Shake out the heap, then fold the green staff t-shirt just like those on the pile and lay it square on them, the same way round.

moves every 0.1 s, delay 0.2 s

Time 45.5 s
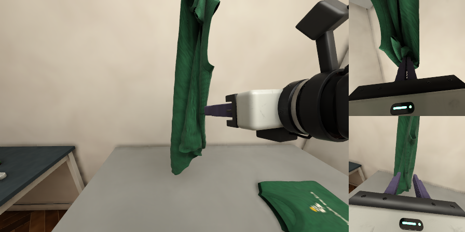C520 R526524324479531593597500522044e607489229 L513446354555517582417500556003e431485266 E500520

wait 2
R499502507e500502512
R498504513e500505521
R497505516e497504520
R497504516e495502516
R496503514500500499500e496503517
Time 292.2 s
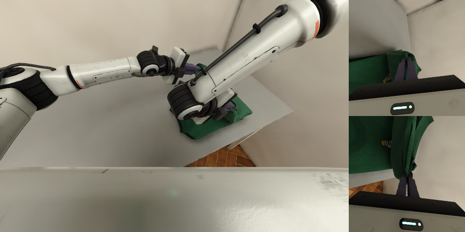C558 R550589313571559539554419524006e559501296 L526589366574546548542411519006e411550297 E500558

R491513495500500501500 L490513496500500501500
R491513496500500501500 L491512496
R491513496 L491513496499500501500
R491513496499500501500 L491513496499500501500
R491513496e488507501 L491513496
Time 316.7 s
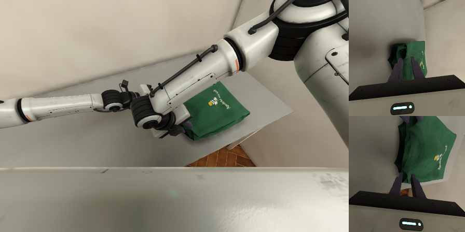C558 R511612304544586527579449535029e546517301 L493613341574552543548415521029e382551277 E500558

hold
hold
hold
hold
R502491499500499502531 L495492495499500502531
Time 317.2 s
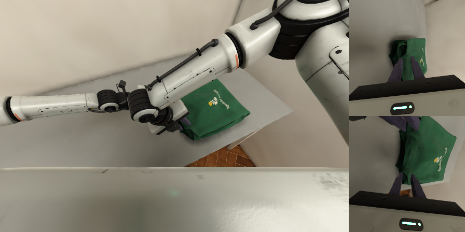C558 R510611305543587526579450535029e546517300 L492612339574553541548415522029e381549277 E500558

R503481498499499504500 L489483491498500504500e491478496
R504477497498500504500 L486480489498500504500
R504478497498500504500 L486481489498501504500
R504478498498500504500 L486481489498501504500
R507478497498500504540 L487481488498500504540
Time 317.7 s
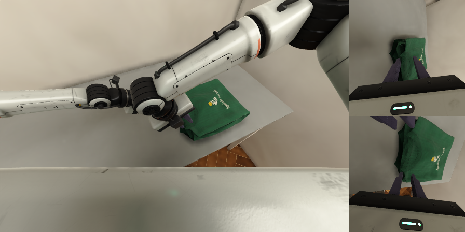C558 R511602304537590525582456536051e554511300 L487605335571558539553419524060e377540274 E500558

R518481496499499505540 L487483485498500505540
R530485496499499507540e548487491 L486485484498500507540
R536487496499500508528 L486486483497500507528
R537487495499500507500 L486486483497500507500
R536487495498500507500 L485486483498500507500
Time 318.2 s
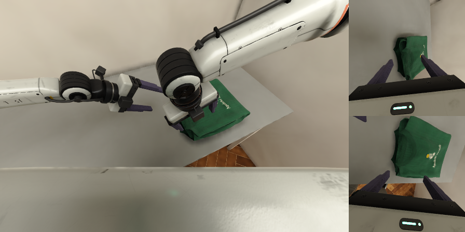C558 R523592302525594523586467538128e576505296 L479595327564567537561426527100e371532267 E500558

R536487496498500507500 L485486483497500506500
R536487495499500508500 L486486483497499506500
R536486495499499508500 L486486483497499507500e494488488
R536486495499500507500 L485486482497500507500
R536487495499500507500 L485486483497500507500
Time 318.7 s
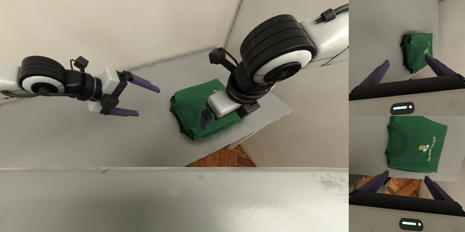C558 R543584299510597521590482540128e610507278 L470587317555576534570436531128e367527259 E500558

R536487496499500507500 L485486483498500507500
R537486496499500507500 L485485483498500507500
R536486495499500507500 L485485483497500507500
R533487495499500507500 L486487484497500506500
R521492498 L492493490498500504500
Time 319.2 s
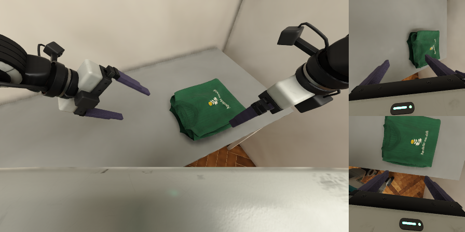C558 R563577296495598520591496541128e631520248 L462579308544584531578447534128e365523253 E500558

L497498497
hold
R499500500500500500500 L500500501
hold
hold
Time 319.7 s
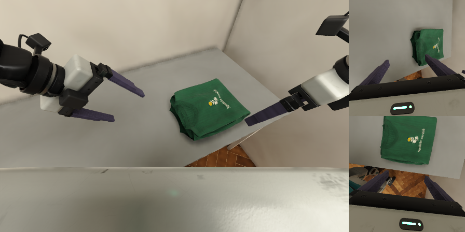C558 R568574296491598519591500541128e634524240 L460577305541586529579450535128e365523251 E500558

hold
hold
hold
L500500501
hold
hold
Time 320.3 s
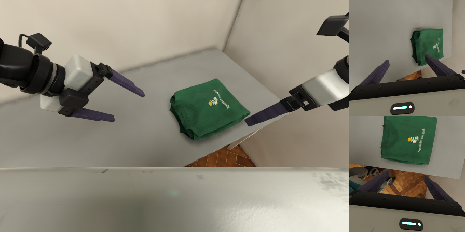C558 R568574296491598520591500541128e634524240 L460577305541586529579450535128e365523252 E500558

hold
hold
hold
hold
hold
